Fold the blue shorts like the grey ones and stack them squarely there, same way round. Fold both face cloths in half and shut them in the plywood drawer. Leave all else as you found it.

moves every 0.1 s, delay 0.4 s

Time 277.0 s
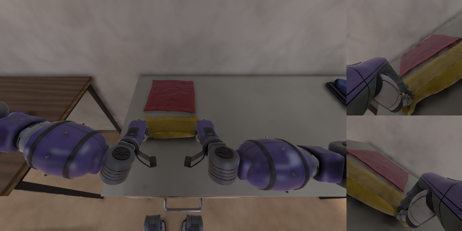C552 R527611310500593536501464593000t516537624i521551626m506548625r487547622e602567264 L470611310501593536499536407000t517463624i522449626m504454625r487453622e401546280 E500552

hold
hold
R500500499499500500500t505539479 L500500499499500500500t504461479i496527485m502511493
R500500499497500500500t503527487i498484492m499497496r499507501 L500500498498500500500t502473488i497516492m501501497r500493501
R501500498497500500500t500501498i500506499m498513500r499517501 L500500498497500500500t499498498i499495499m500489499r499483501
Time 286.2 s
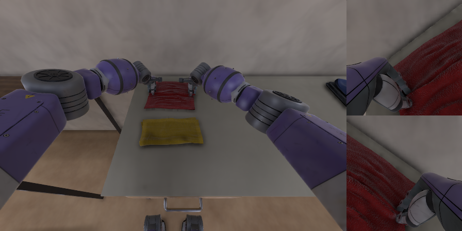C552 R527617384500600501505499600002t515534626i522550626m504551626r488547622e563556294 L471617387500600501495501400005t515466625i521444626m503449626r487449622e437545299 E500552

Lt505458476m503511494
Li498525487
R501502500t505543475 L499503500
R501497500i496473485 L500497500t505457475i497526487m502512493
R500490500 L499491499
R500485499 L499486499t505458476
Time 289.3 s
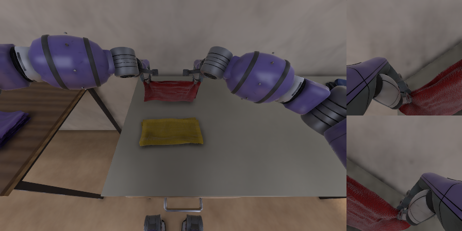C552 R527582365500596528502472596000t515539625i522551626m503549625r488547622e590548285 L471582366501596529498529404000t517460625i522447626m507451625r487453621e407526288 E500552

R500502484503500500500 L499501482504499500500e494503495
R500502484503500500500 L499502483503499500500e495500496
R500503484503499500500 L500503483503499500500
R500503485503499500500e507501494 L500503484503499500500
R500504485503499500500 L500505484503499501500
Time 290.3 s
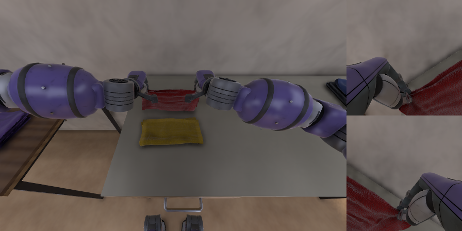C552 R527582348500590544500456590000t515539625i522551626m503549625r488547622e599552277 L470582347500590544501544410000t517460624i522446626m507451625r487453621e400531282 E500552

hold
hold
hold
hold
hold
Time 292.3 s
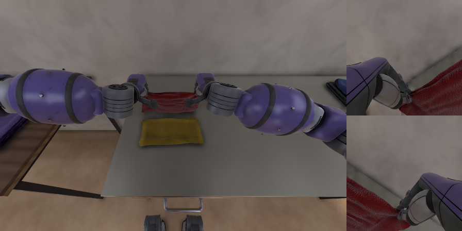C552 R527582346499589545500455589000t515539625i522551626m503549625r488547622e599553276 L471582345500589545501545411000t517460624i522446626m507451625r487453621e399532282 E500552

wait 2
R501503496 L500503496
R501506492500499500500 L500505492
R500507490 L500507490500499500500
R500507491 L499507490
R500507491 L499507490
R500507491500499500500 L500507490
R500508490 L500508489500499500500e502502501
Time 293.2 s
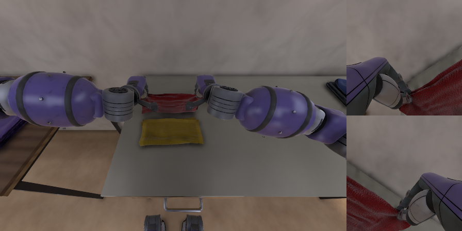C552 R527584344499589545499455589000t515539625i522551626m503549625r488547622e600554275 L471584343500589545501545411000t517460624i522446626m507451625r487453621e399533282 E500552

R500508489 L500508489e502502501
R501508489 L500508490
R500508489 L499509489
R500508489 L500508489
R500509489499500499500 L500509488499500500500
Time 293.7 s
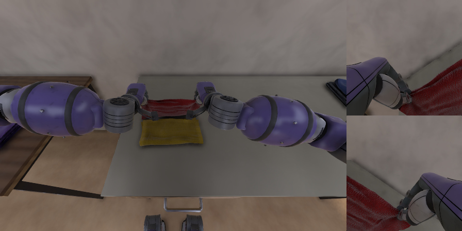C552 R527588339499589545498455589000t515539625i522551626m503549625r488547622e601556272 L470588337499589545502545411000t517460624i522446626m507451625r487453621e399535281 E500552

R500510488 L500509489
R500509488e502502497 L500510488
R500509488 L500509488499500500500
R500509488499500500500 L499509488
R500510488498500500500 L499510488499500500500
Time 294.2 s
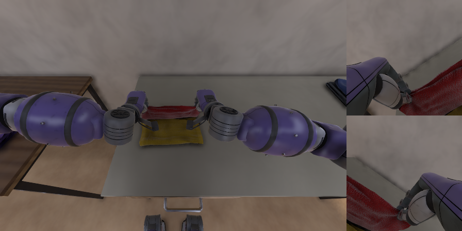C552 R527592333499590544498456590000t515539625i522551626m503549625r488547622e602559270 L470592332499590545502545411000t517460624i522446626m507451625r487453621e399538281 E500552

R500510488498500500500 L500510488498500500500
R501510488498500500500 L500510488e503503501
R501510488 L500510488498500501500e502503501
R500510488498500500500 L500510488498500500500
R500510488 L500510488498500500500
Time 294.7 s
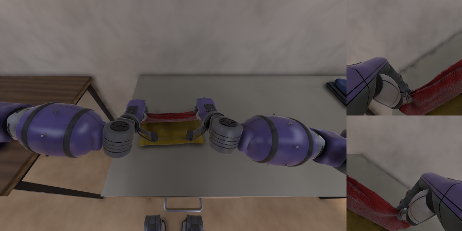C552 R527597327499590543498457590000t515539625i522551626m503549625r488547622e602561268 L470597325500590543502543410000t517460624i522446626m507451625r487453621e398542280 E500552

R500509489498500500500 L499509488498500500500
R500509489 L500509489
R500509489498500500500 L500509489498499500500
R500509489 L500509489
R500509490498500500500 L500508490499500500500
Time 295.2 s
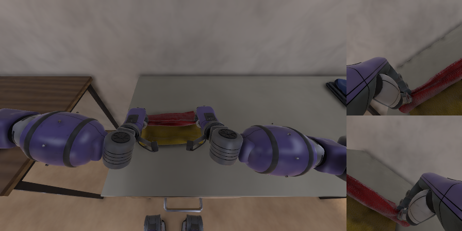C552 R527602320499591540498460591000t515539625i522551626m503549625r488547622e603563265 L470602319499592540502540408000t517460624i522446626m507451625r487453621e399545279 E500552

R500509490e501501498 L500508490498501500500e501503500
R500507490499500500500 L500508490498500500500e501502501
R501507490499500500500 L500508491
R501508491498500500500 L500508491499500500500
R500508491 L500508490498500500500
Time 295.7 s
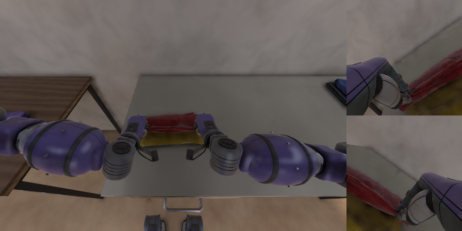C552 R527607315499593537498463593000t515539625i522551626m503549625r488547622e603566263 L470607313499593538502538407000t517460624i522446626m507451625r487453621e399549278 E500552

R499507491498500499500 L499507490
R500506491 L499506492499500500500
R500504495499500500500 L499504495
R500502498 L500502498
hold
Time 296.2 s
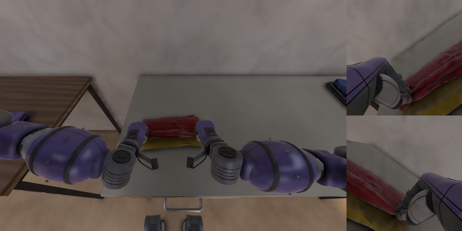C552 R527611310499594535498465594000t515539625i522551626m503549625r488547622e603567261 L470611308499594535502535406000t517460625i522446626m507451625r487453621e400551278 E500552

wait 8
R501500499497500500500 L500500498497500500500
R501499498494499500500 L500499497494500500500
R500499497493499500500 L500499496492499500500
R500499496492499499500 L500499495492499500500
R500499496492500499500 L500499495491500500500e498491502
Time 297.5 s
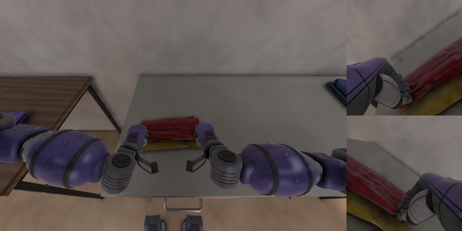C552 R527612308499594534498466594000t515539625i522551626m503549625r488547622e603568260 L470612306499594535502535406000t517460625i522446626m507451625r487453621e400552277 E500552

R500499496491500500500 L499499495491500500500e498490502
R500499496491499500500 L499499496492499500500
R500499497492499499500 L500499496492499499500
R500499497492500499500 L500499496492500499500
R500499497493500500500 L500500495493500500500
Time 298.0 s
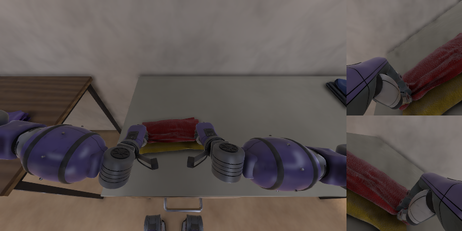C552 R527612306499597522497478597000t515539625i522551626m503549625r488547622e603566262 L470612304499598522503522403000t517460625i522447626m507451625r487453621e399550278 E500552

L500500497496500500500
L500500499498500500500
hold
hold
hold
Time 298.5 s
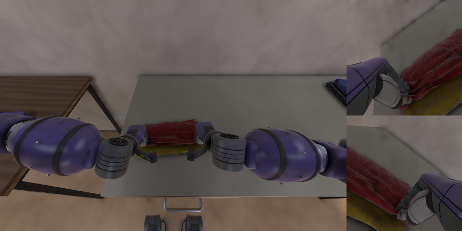C552 R527611303500600508496492600000t515539625i522551626m503549625r488547622e603564264 L470612301500600508504508400000t517460625i522447626m507451625r487453621e398546278 E500552

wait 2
R500500501 L500500501 B499500500
R500500502 L500500502 B498500500
R500500503 L500500503 B497500500
R500500504e500496504 L500500504 B496500500
R501500505 L500500506 B495500500
R501500506 L500500506 B494500500
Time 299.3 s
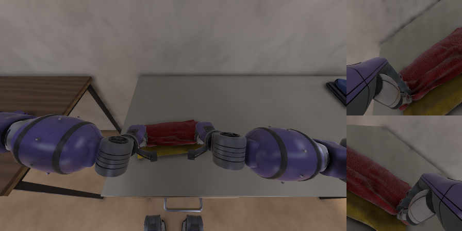C552 R527611303499600507496493600000t515539625i522551626m503549625r488547622e603564264 L470611301500600507504507400000t517460625i522447626m507451625r487453621e398546278 E500552

R501500507 L500500507 B493500500
R500500508 L500500508 B492500500
R500500509 L500500509 B491500500
R500500510 L500500509e502495503 B490500500
R501500510 L500500510 B489500501
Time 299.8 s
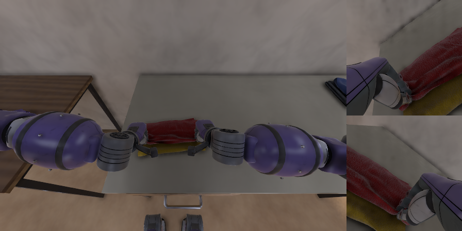C552 R527611306499600507496493600000t515539625i522551626m503549625r488547622e603562266 L470611304500600507504507400000t517460625i522447626m507451625r487453621e398545278 E500552

R501500511 L500500511 B488501501
R501500513 L500500513 B487501500
R500500513 L500500513 B487500500
R500500513 L500500514 B486500500
R501500515 L500500515 B486500500
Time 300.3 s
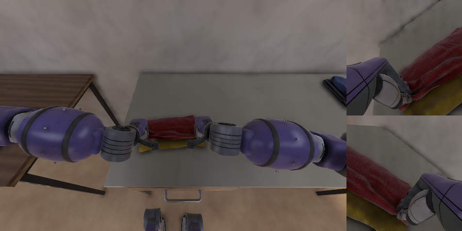C552 R527611311499600507496493600000t515539625i522551626m503549625r488547622e603562267 L470611309500600507504507400000t517460625i522447626m507451625r487453621e398544280 E500552

R501499515 L500500515 B485500500
R500499515 L500500515 B484500501
R501501517 L501500516e505495505 B483501501
R501500516 L500500516 B483501500
R500499516500500500500 L500500517 B483500500
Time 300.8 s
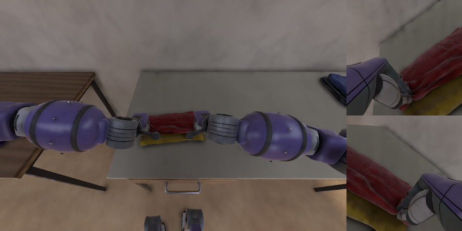C552 R527611318499600507496493600000t515539625i522551626m503549625r488547622e602561269 L471611316500600507504507400000t517460625i522447626m507451625r487453621e399543281 E500552

R501500517e496495507 L500501518 B483500500
R501500518 L501500517 B483500501
R501500518 L500499517 B482501500
R500500518 L500500518 B482501500
R501500517 L500500518 B482500500
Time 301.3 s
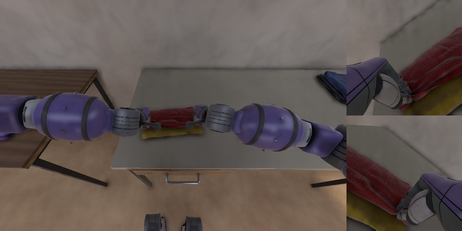C552 R527611327499600507496493600000t515539625i522551626m503549625r488547622e600561271 L471612324500600507504507400000t517460625i522447626m507451625r487453621e401541283 E500552

R501500518 L500500518e505496505 B482500501
R501500518 L501500518 B482500501
R501499518 L500500517 B482501500
R500500518 L499501518 B482500500
R500500517 L500500517 B482500500
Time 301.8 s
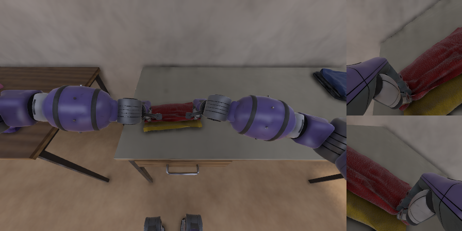C552 R528612336499600507496493600000t515539625i522551626m503549625r488547622e598559275 L471612334500600507504507400000t517460625i522447626m507451625r487453621e403541285 E500552

R501500517 L501500517 B483500501
R501500517e494496507 L501500517 B483501501
R500500516 L500500516 B483501500
R501500516 L500500516 B484500500
R501500515 L500500515e507497505 B485500500
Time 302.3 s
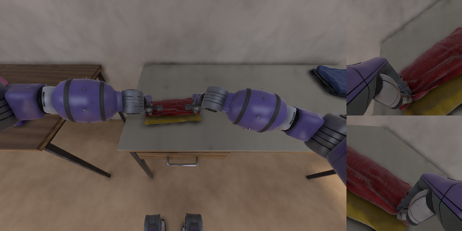C552 R528611345499600507496493600000t515539625i522551626m503549625r488547622e594559278 L472611343500600507504507400000t517460625i522447626m507451625r487453621e406540287 E500552

R501500515 L500500515 B485500500
R501500514 L500500514 B485501500
R500500513 L500500513 B486500501
R500500513 L500500513 B487500501
R501500512 L500500513 B488500500
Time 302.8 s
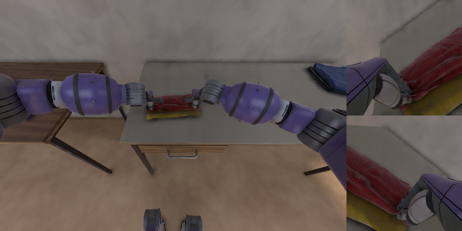C552 R528612353499600507496493600000t515539625i522551626m503549625r488547622e591558281 L472612351500600507504507400000t517460625i522447626m507451625r487453621e409540289 E500552

R501500511 L500500511 B489501500
R500500510 L500500510 B490500500
R500500510 L500501509 B490500500
R501500509 L501500509 B491500500
R501500508 L500500508 B492500500
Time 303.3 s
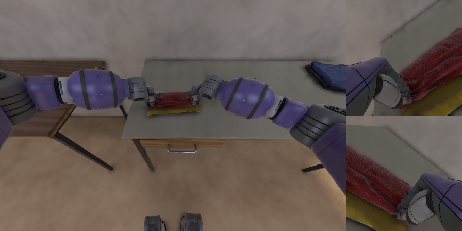C552 R529612360499600507496493600000t515539625i522551626m503549625r488547622e588557283 L472612358500600507504507400000t517460625i522447626m507451625r487453621e413540291 E500552

R500500507 L499500507 B493500500
R500500506 L500501506 B494500500
R501500505 L500500505 B495500500
R501500503 L500500503e503497502 B496500500
R500501503 L500500503
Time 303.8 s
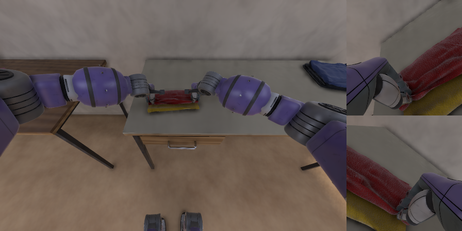C552 R529612365499600507496493600000t515539625i522551626m503549625r488547622e585557285 L472612363500600507504507400000t517460625i522447626m507451625r487453621e415540292 E500552

B498500500
R500501501
hold
hold
hold
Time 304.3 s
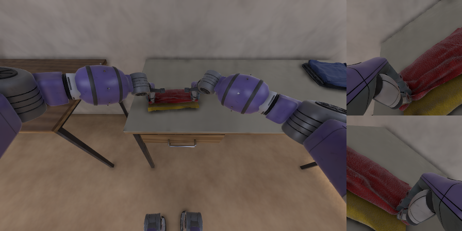C552 R529612367499600507496493600000t515539625i522551626m503549625r488547622e584557286 L472612365500600507504507400000t517460625i522447626m507451625r487453621e417540293 E500552

R500499501 L500499501
R500495502501500500500 L500495503501500500500
R500490505503500500500 L499490505503500500500
R500488507504500500500 L499488507504500500500
R499488508504500500500 L499488508504500501500
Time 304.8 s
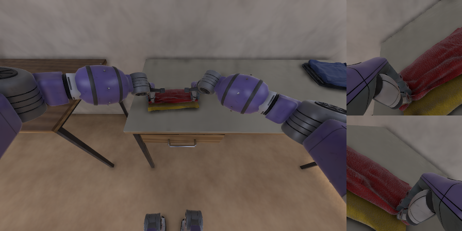C552 R529612367499600507496493600000t515539625i522551626m503549625r488547622e584557285 L473612365500600507504507400000t517460625i522447626m507451625r487453621e417540293 E500552

R499487508503500500500 L499488508503500501500
R500486509503500500500 L499487509503500500500
R501486510504500500500 L499486509504500500500
R500487510504500500500 L500486510504500500500
R500486510504500500500 L500486510504500501500
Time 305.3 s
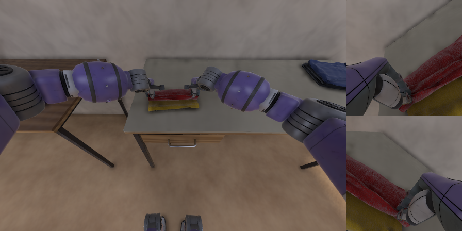C552 R529607370499599512496488599000t515539625i522551626m503549625r488547622e584556286 L472607368499599512504512401000t517460625i522447626m507451625r487453621e416538293 E500552

R500485510505500500500 L500486511505500501500
R501485511505500500500 L500486510505500500500e501493501
R501485511505500500500 L500485511505500500500
R501486512505500500500 L500486511505500500500
R500487511505500501500 L500487511505500500500
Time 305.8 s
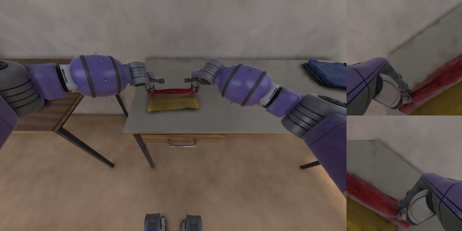C552 R529599375499598519496481598000t515539625i522551626m503549625r488547622e583554287 L472599373499598519504519402000t517460624i522447626m507451625r487453621e417536293 E500552

R500487511504500501500 L500487511504500500500m498513493
R500487511505500500500 L500487510504500501500
R500488511505500500500e498494503 L500488510505500501500
R500488510506500500500 L500488509506500500500i497528486
R501488509505500500500 L500488509506500500500
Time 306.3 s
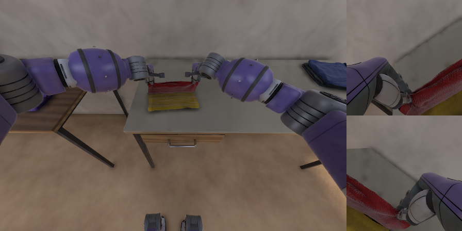C552 R529592381499596527496473596000t515539624i522551626m503549625r488547622e582552288 L472592379499596527504527404000t517460624i522446626m507450625r487453621e418534294 E500552

R501489509505500500500 L499488508505500500500
R501489509506500500500 L500489508506500500500t505459476
R500491508506500500500 L500491507506500500500
R500494505504500500500 L500495504504500501500
hold
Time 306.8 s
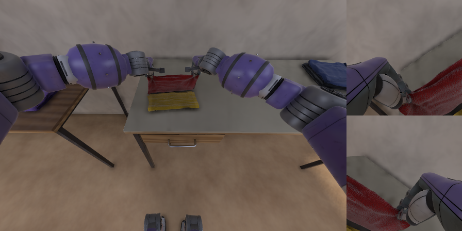C552 R529586387499593536496464593000t515539624i522551626m503549625r488547622e581550290 L472586384499593536504536407000t516460624i521446627m505451625r487453621e419533294 E500552

R500500500501500500500
hold
hold
hold
hold
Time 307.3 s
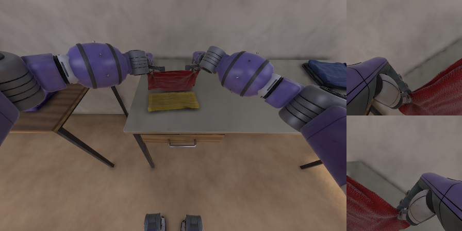C552 R529582390499591542496458591000t515539624i522551626m503549625r488547622e580550290 L473582387498591542503542409000t516460624i521446627m505451625r487453621e419533295 E500552

hold
hold
hold
hold
hold
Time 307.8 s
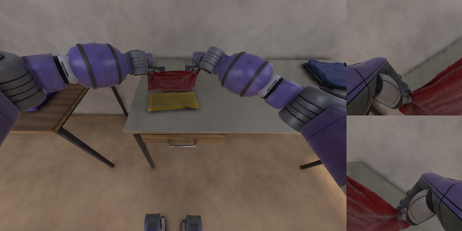C552 R529583390499591542496458591000t515539624i522551626m503549625r488547622e580550290 L473583387498591542503542409000t516460624i521446627m505451625r487453621e419533295 E500552

hold
hold
hold
hold
hold
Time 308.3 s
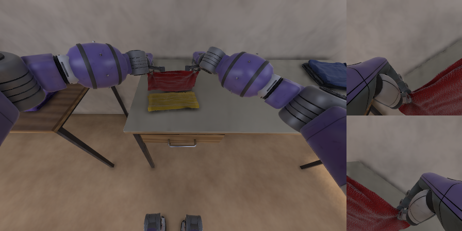C552 R529583390499591542496458591000t515539624i522551626m503549625r488547622e580550290 L473583387498591542503542409000t516460624i521446627m505451625r487453621e419533295 E500552

hold
hold
hold
R501500497 L500500496
R502501494500499500500 L501500492500499500500e496497498
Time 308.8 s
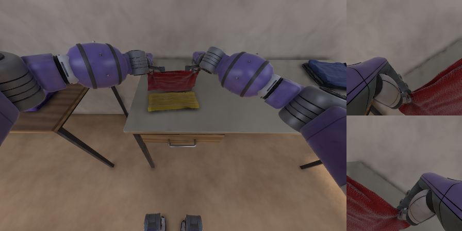C552 R529583390499591542496458591000t515539624i522551626m503549625r488547622e580550290 L473583387498591542503542409000t516460624i521446627m505451625r487453621e419533295 E500552

R502501492 L501501490e497498499
R502502492500499500500 L501501490501499500500e496499498
R501503492 L500504490
R500505491 L499506490
R500507492 L499507491
R500508492 L500508492
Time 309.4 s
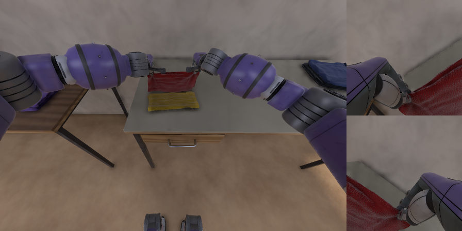C552 R529583388498591542495458591000t515539624i522551626m503549625r488547622e582551289 L473583384498591542504542409000t516460624i521446627m505451625r487453621e418533294 E500552

R501509492 L500509493
R501509492 L500509492
R501509492 L499508492499500500500
R500509491499500500500 L499509491
R500509491 L500510491
